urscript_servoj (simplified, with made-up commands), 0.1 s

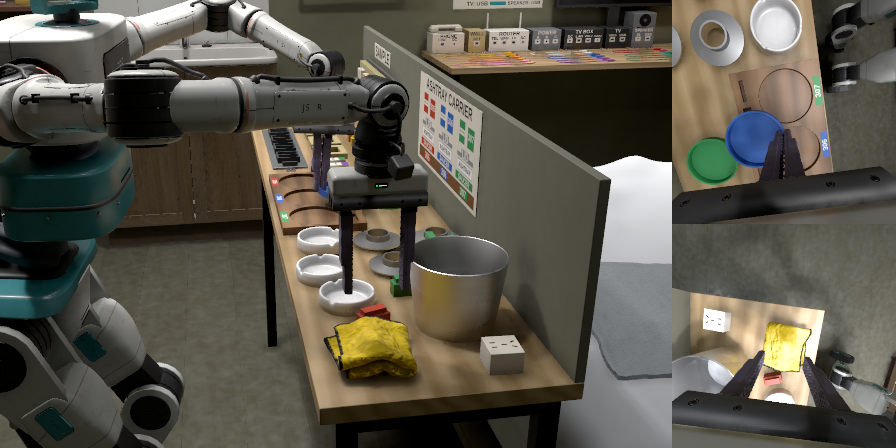R joints 104 47 -108 74 101 -85 -70, 549 -347 128, 0 0 -100, -100 -9 0, 70. L joints 108 44 -124 89 -72 72 -49, 493 281 65, -7 -2 -100, -100 -6 7, 3. Torso joints 317. Base. Camera 435 -1337 606, 5 93 -36, 100 -6 0
right: servoj([1.8088, 0.8258, -1.8829, 1.2962, 1.7634, -1.4856, -1.2204])
right: rq_move(116)
left: servoj([1.8867, 0.7690, -2.1680, 1.5479, -1.2639, 1.2555, -0.8607])
left: rq_move(249)
set_torso([0.317])
set_base([0.000, 0.000, 0.0000])

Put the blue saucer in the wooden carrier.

right: servoj([1.8101, 0.8254, -1.8831, 1.2969, 1.7627, -1.4866, -1.2193])
left: servoj([1.9234, 0.9091, -2.1667, 1.7038, -1.3009, 1.3005, -0.7139])
left: rq_move(255)
set_torso([0.316])
